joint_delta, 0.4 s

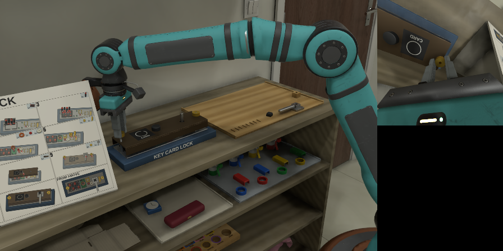R joints -27 23 74 0 82 7, 799 371 97, 0 0 -100, -34 94 0, 23. Base. Camera 32 1051 592, 54 -72 -43, -81 -59 -4

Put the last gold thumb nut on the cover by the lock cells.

R500501509500491510490 B500500500
